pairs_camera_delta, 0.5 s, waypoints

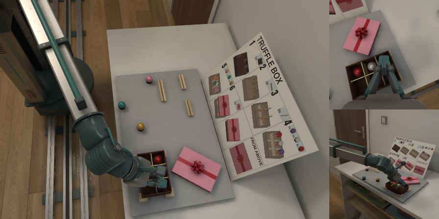R -11 223 746, 59 48 65, -16 86 -48, 0. Camera 837, 9 -47 -88

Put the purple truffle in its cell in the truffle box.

position x=-2 y=+0 z=+1 rotation rx=+0.9 ry=-4.0 rz=-2.8
